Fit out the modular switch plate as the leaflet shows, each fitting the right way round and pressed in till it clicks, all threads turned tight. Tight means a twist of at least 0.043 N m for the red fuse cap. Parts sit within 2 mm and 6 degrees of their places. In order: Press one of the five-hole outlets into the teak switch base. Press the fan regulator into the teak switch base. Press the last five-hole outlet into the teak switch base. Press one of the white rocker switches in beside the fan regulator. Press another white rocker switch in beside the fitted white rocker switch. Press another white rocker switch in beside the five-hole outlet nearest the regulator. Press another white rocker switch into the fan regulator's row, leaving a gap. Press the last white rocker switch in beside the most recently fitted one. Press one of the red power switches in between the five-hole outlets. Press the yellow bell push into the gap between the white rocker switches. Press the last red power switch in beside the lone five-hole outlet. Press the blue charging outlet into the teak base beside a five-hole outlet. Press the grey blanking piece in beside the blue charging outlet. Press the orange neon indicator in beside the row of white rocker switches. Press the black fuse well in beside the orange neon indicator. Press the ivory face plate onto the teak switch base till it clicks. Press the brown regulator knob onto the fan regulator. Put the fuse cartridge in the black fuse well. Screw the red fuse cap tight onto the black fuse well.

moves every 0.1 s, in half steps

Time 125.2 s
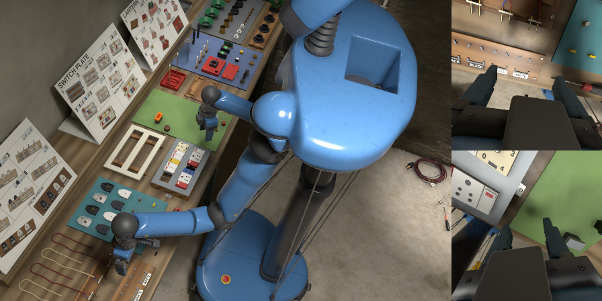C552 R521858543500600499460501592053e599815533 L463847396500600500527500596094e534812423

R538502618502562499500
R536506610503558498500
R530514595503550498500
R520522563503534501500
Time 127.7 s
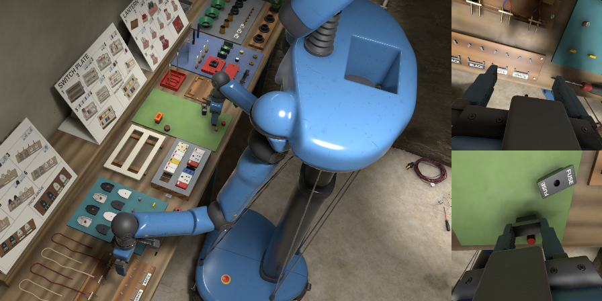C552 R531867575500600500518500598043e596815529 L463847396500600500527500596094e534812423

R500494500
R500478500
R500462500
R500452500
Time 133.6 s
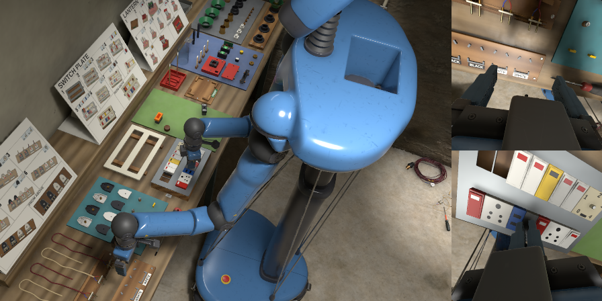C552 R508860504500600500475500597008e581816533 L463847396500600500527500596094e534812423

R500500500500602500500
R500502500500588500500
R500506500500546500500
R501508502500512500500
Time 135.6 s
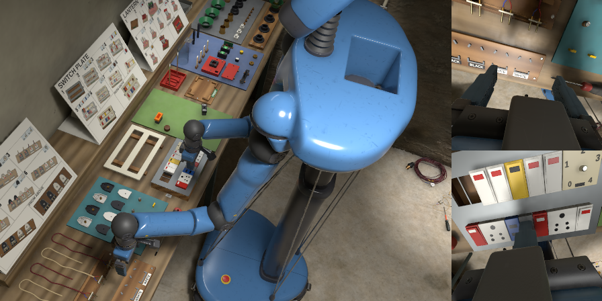C552 R508863504500600500534500594000e581816533 L463847396500600500527500596094e534812423

R501480502
R500464500
R500474500
R502490499
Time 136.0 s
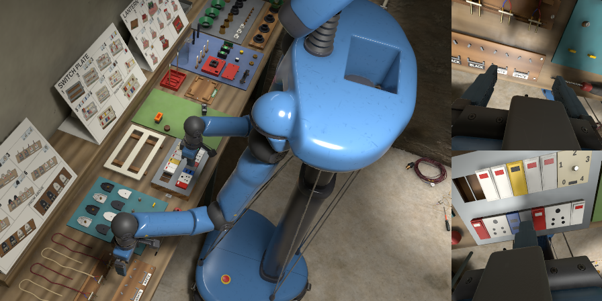C552 R508858504500600500534500594000e580816533 L463847396500600500527500596094e534812423

hold
hold
R483500525500500500540
R467498555500500500540
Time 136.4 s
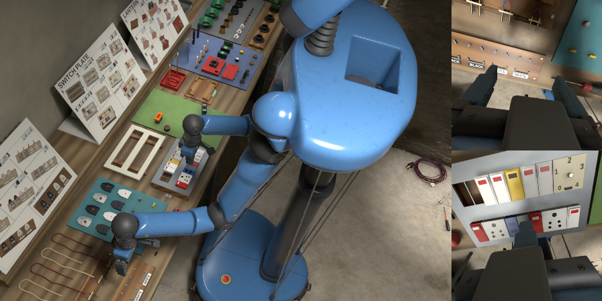C552 R505858508500600500534500594000e580815533 L463847396500600500527500596094e534812423

R452498581500500500540
R440500599500500500540
R435500609500500500540
R435500609501500502531
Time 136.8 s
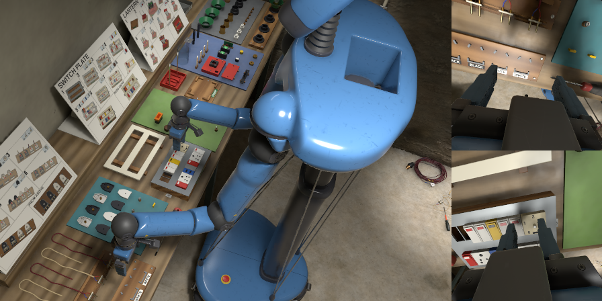C552 R494858526501600499534500594036e572815534 L463847396500600500527500596094e534812423

R435500609
R436498608
R436498608
R435500609
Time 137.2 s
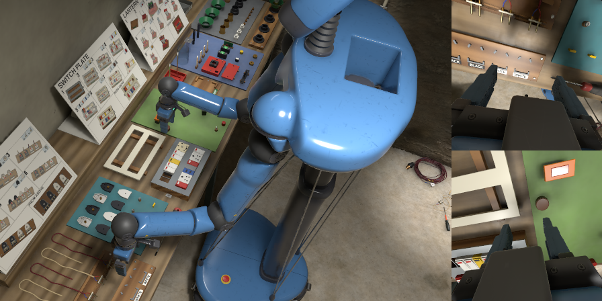C552 R478858553500600500534500594053e558811539 L463847396500600500527500596094e534812423

R438504602
R446510590
R462516563
R478520536
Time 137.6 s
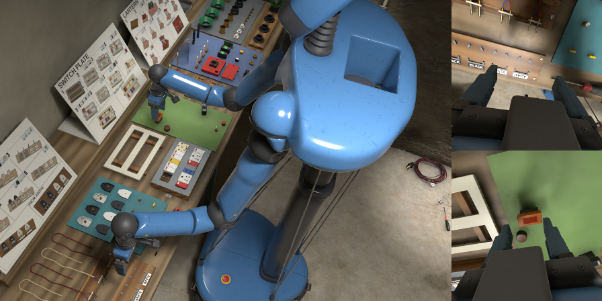C552 R468861570500600500534500594053e546805547 L463847396500600500527500596094e534812423

R491514515500498500500
hold
hold
hold
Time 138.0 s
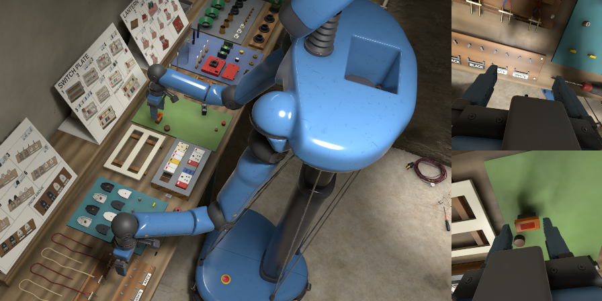C552 R468862571500600500533500594053e544804548 L463847396500600500527500596094e534812423

R500506500
R498514501
R500520500
R500522500
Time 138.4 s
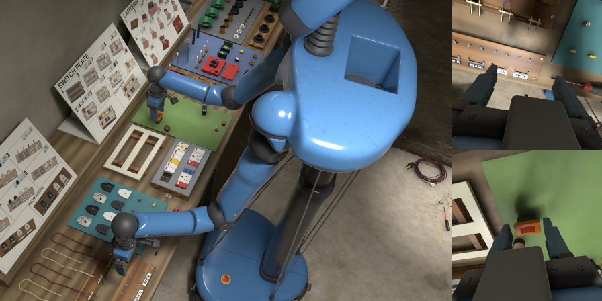C552 R467866571500600500533500594053e544804548 L463847396500600500527500596094e534812423

R500518500
R500508500501500502500
hold
hold
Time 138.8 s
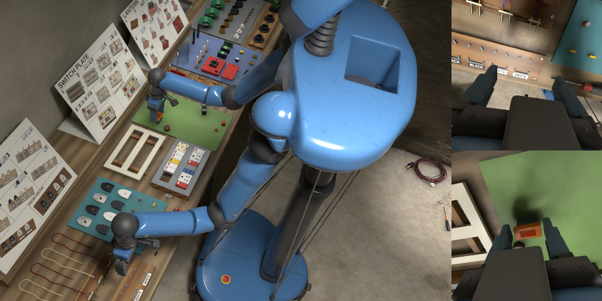C552 R467868571500600500533500594053e544804548 L463847396500600500527500596094e534812423

hold
R500500500500500500481
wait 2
R502500499
hold
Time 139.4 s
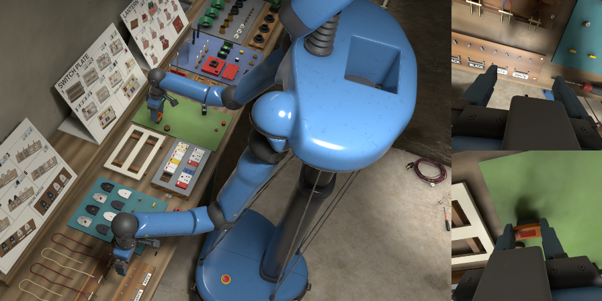C552 R467868571500600500533500594043e544804548 L463847396500600500527500596094e534812423

hold
R500496500
R500476500
R501450497500498500500
R505432475500486500500
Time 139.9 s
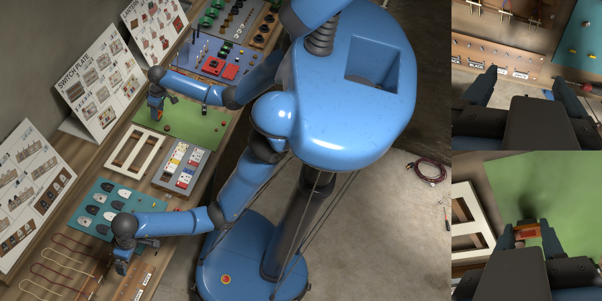C552 R467862571500600500532500595043e544804548 L463847396500600500527500596094e534812423

R511430447499472498500
R519454419501456497500
R523484399502444499500
R525500391500438500500
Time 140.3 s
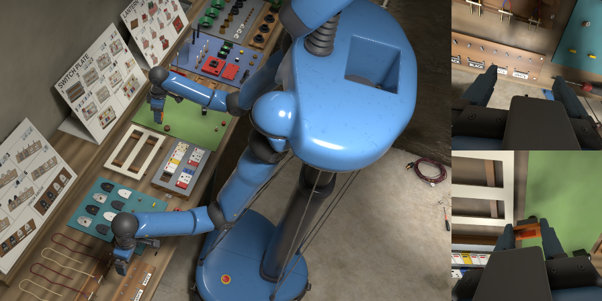C552 R471852555500600501502499600043e549807542 L463847396500600500527500596094e534812423

R523500392497438499500
R524500394499438498500
R524500394500438500500
R524500394498438501500
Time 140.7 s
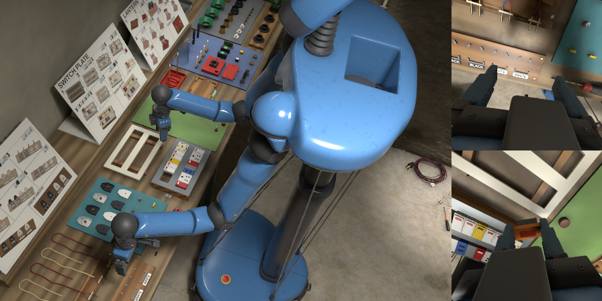C552 R476852534500600501461499592043e555810534 L463847396500600500527500596094e534812423

R523500392497440499500
R523500392499440498500
R522500395500440500500
R522504402500444500500
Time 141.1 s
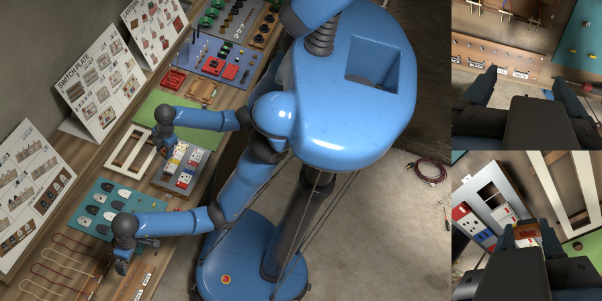C552 R481852507500600501420499560043e557810527 L463847396500600500527500596094e534812423

R519506411499450498500
R513510439497464499500
R508512464498480501500
R505510485500492500500
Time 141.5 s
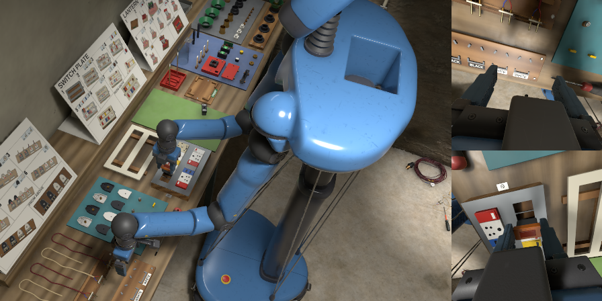C552 R485855493500600500406500535043e557810523 L463847396500600500527500596094e534812423

hold
hold
hold
hold
R500502500500498500500
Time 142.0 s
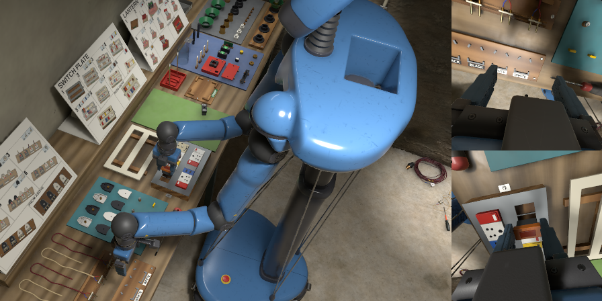C552 R485855493500600501406500534043e557810523 L463847396500600500527500596094e534812423

R500508500
R500510500
R500510500
R502510499
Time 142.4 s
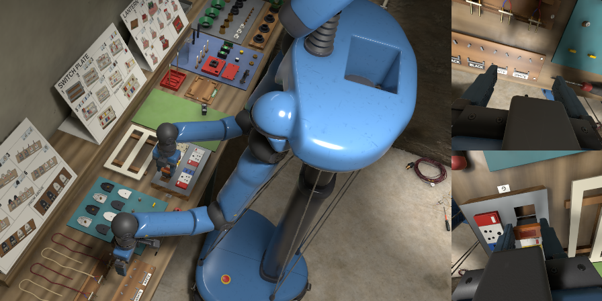C552 R485857492500600501406500533043e557810523 L463847396500600500527500596094e534812423

R502510499
R500510500
R501510502
R501510502
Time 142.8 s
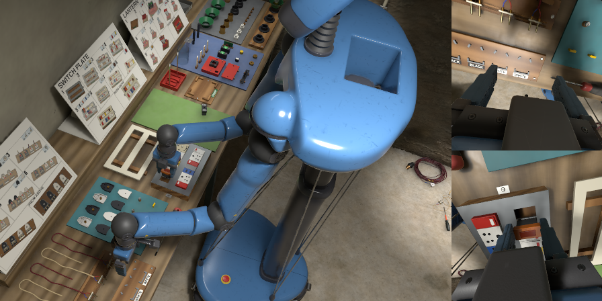C552 R485860492500600501406500533043e558810523 L463847396500600500527500596094e534812423

R500510500
R500510500
R500510500
R500512500
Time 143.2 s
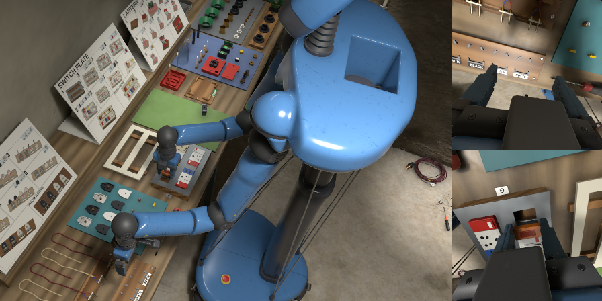C552 R485862493500600501406500533043e558810523 L463847396500600500527500596094e534812423

R500510500
R500510500
R500510500
R500510500
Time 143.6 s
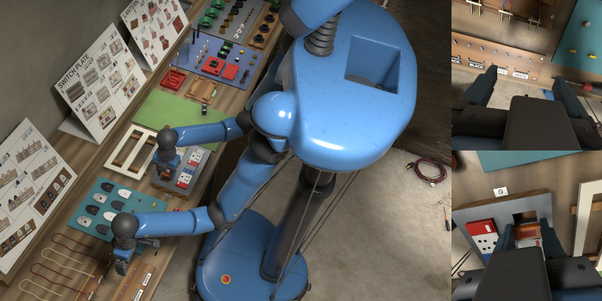C552 R485865493500600501406500533043e558810523 L463847396500600500527500596094e534812423

R500508500
R500510500
R500512500
R500516500
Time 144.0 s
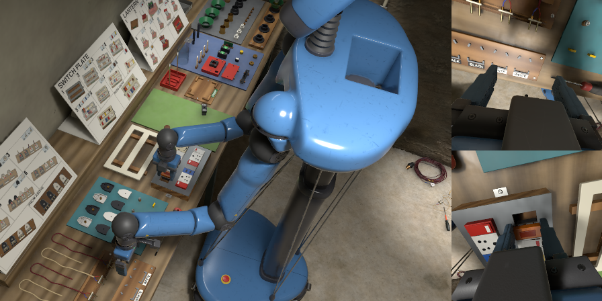C552 R485865493500600501406499533043e558810523 L463847396500600500527500596094e535812423

R500520500
R500522500
R500526500
R500528500
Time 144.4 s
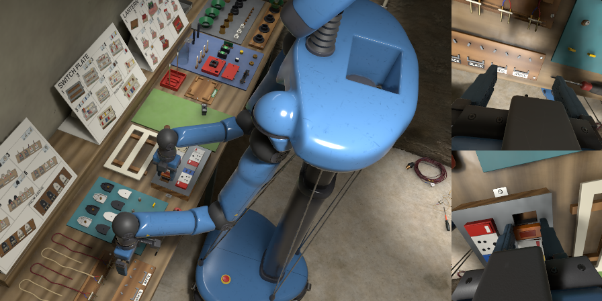C552 R485865493500600501406500533043e558810523 L464847396500600500527500596094e535812423

R497502499
hold
hold
hold
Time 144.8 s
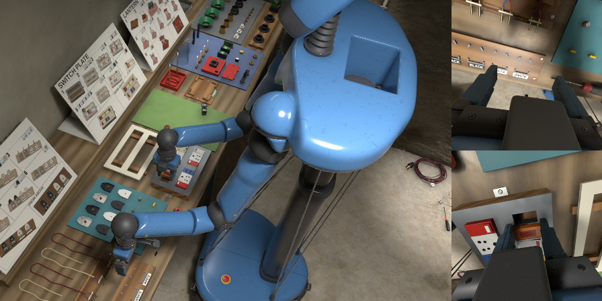C552 R485865493500600501406500533043e558810523 L463847396500600500527500596094e534812423

hold
hold
R499502498500500500510
hold
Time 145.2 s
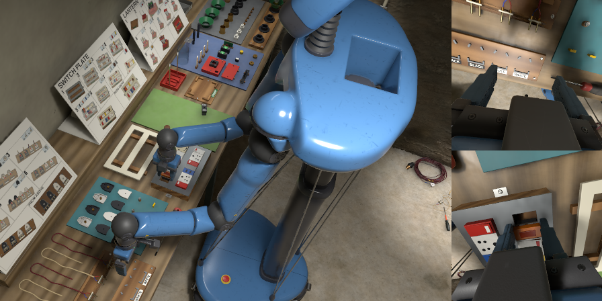C552 R485865493500600501406500534043e558810523 L463847396500600500527500596094e534812423

hold
hold
hold
hold
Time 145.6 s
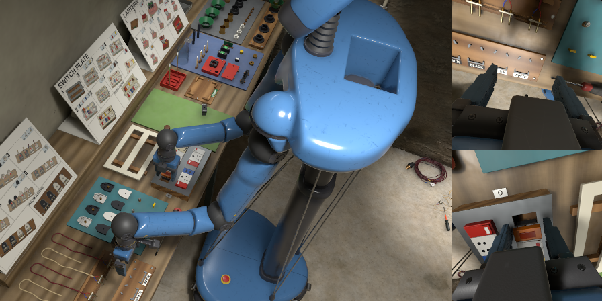C552 R485866492500600501406500533053e558810523 L463847396500600500527500596094e534812423

R501488502
R501468502
R506462513500504500500
R512472537500512500500
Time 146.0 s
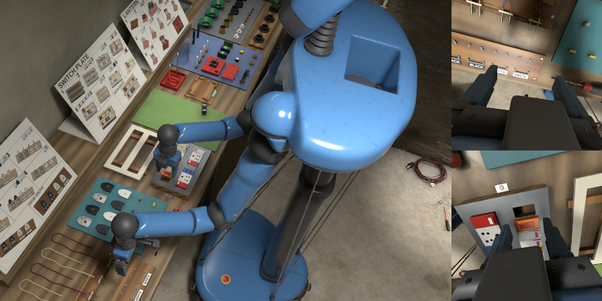C552 R485859495500600500407499536053e559810524 L463847396500600500527500596094e534812423

R522484567500522500500
R532494594500532500500
R539498611500538500500
R539500615500540500500
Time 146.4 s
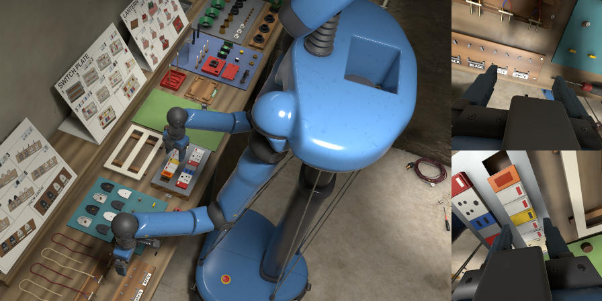C552 R492858516499600500418500558053e568814531 L463847396500600500527500596094e534812423

R539500615500540500500
R539502615502540499500
R538502614502540499500
R536500615502538499500
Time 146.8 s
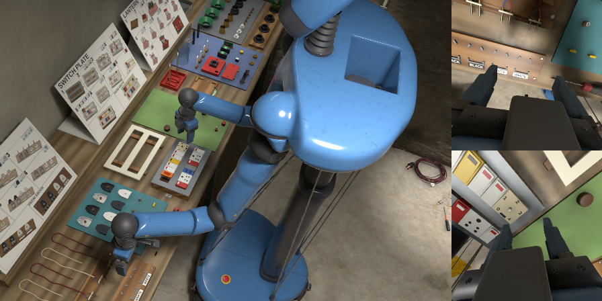C552 R500858538500600500437500577053e578815536 L463847396500600500527500596094e534812423

R537500616502538499500
R537500616502540499500
R537500616502540499500
R537500616502540499500
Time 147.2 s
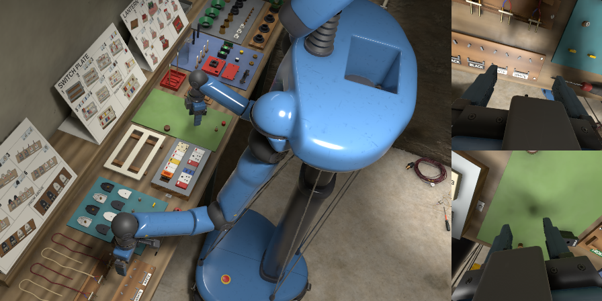C552 R509858567500600499466501594053e582816537 L463847396500600500527500596094e534812423

R537504612503538501500
R534508604503536501500
R528514587502528499500
R518520557502518499500
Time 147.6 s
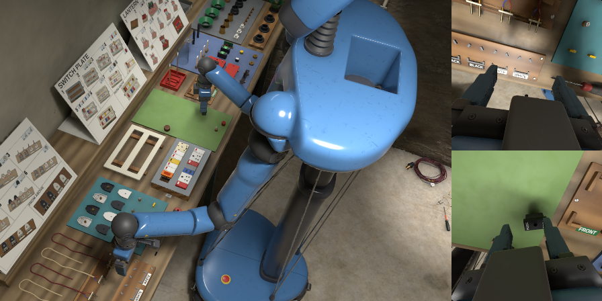C552 R516860585500600500488500599053e580815540 L463847396500600500527500596094e534812423

R508520531502510499500
hold
R499502503
R500500500
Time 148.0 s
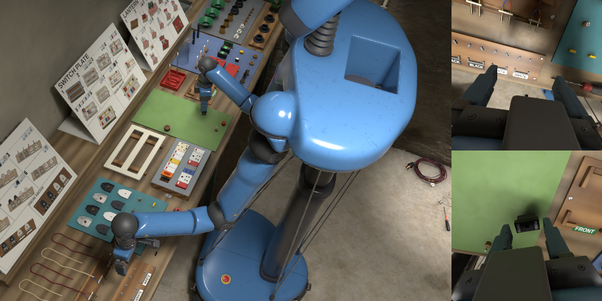C552 R517862589500600500492500600053e579815541 L463847396500600500527500596094e534812423

hold
R500502500
R500508500
R500516500 L500500500
R500522500
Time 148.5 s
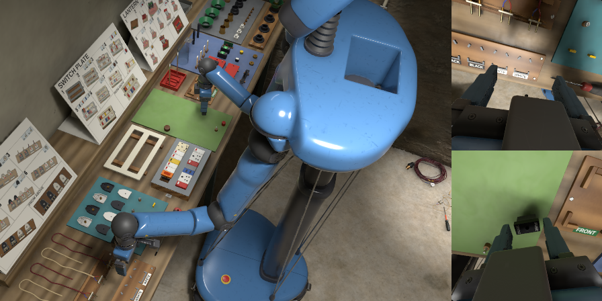C552 R517864589500600500492500600053e580815541 L463847396500600500527500596094e534812423

R502520499
R500514500
hold
R500502500
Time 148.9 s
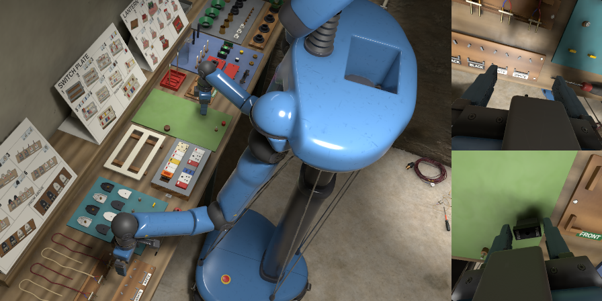C552 R517868589500600500492500600053e580815541 L463847396500600500527500596094e534812423

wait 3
R500498500500500500481
hold
R500500500
hold
hold
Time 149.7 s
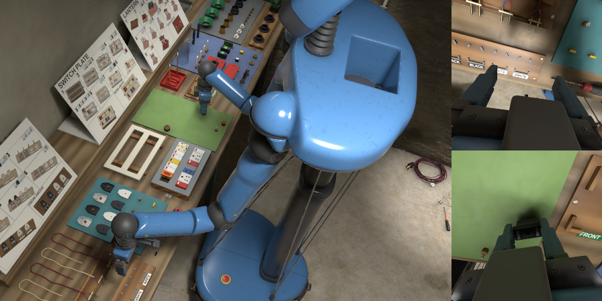C552 R517868589500600500492500600044e580815541 L463847396500600500527500596094e534812423

hold
R500490500
R500472500
R496448486500496500500
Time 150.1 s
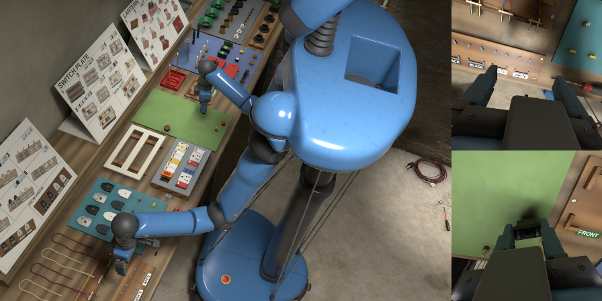C552 R517865589500600500492500600044e580815541 L463847396500600500527500596094e534812423

R487428461500488500500
R478434429500478500500
R468466399500468500500
R462492382498462501500
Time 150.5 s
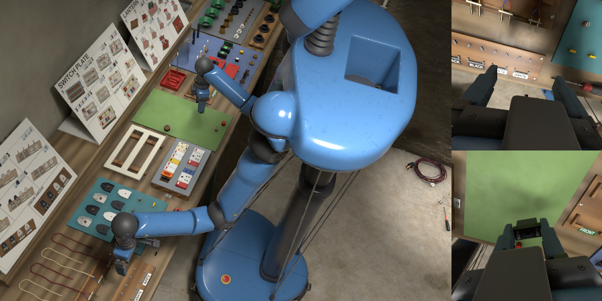C552 R512853575500600501476499597044e580816539 L463847396500600500527500596094e534812423

R459500379497460499500
R459500379497460499500
R459500379498460501500
R459500379498460501500
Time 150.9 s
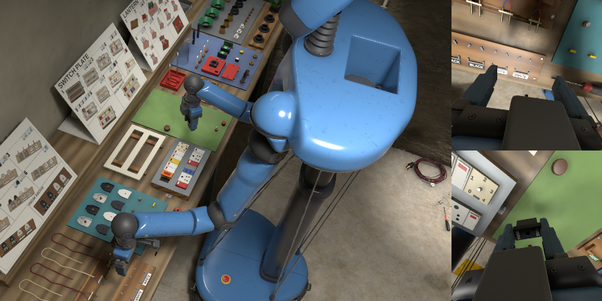C552 R503853548500600501449499586044e579815537 L463847396500600500527500596094e534812423

R458500377498460501500
R458502377497460499500
R459500379497460499500
R458500377498460501500
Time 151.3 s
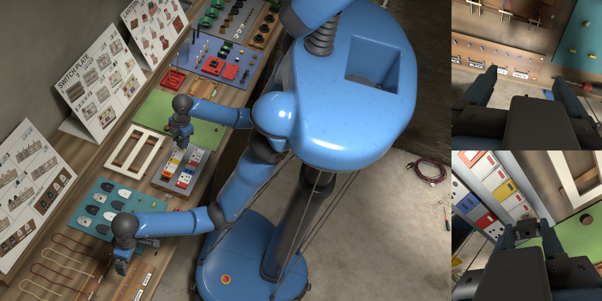C552 R494853522500600501425500567044e571814533 L463847396500600500527500596094e534812423

R458500377498460501500
R460502380498462501500
R463504388498464501500
R470508410497470499500
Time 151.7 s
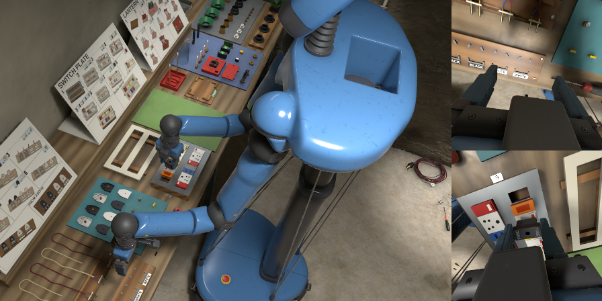C552 R486853496500600501410499543044e559811524 L463847396500600500527500596094e534812423

R480512439497480499500
R489512469498490501500
R497506488
hold
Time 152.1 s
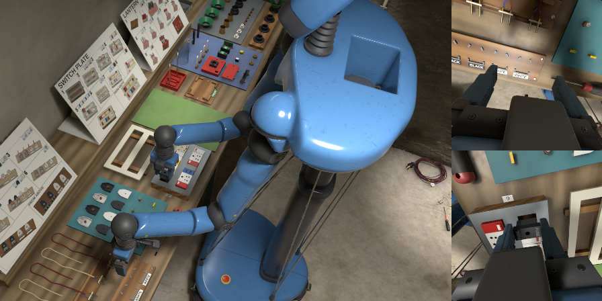C552 R483855487500600500406500534044e555809521 L463847396500600500527500596094e534812423

R500498500500500500500
hold
R500502500
R500506500
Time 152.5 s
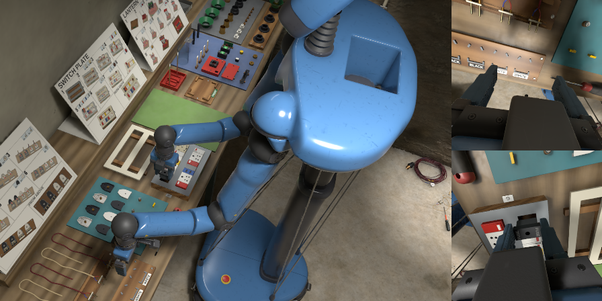C552 R483855487500600500406500534044e555809521 L463847396500600500527500596094e534812423

R500510500
R500510500
R500510500
R500510500
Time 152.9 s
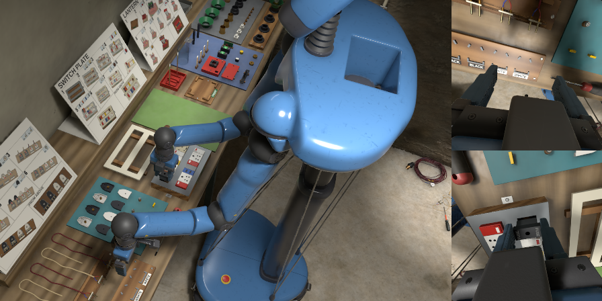C552 R483858487500600500406500534044e555809521 L463847396500600500527500596094e534812423

R500510500
R500510500
R501510502
R501510502
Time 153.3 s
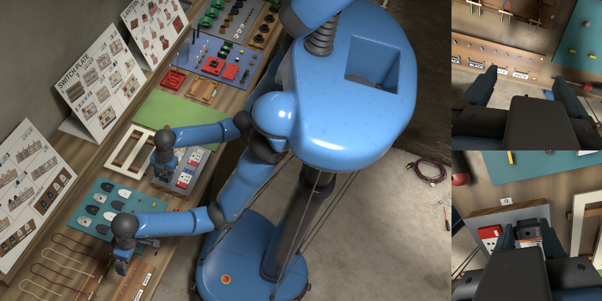C552 R483860487500600500406500534044e555809521 L463847396500600500527500596094e534812423

R500510500
R500510500
R500510500
R502510499
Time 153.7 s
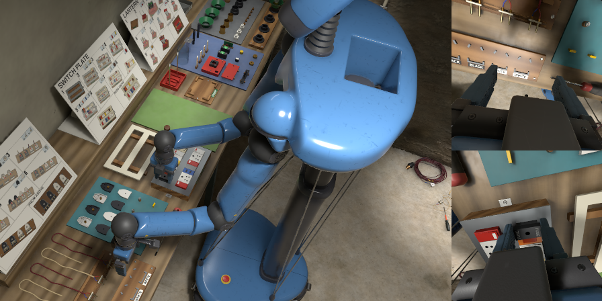C552 R483863487500600500406500534044e555809521 L463847396500600500527500596094e534812423

R502510499
R500510500
R500510500
R500508500
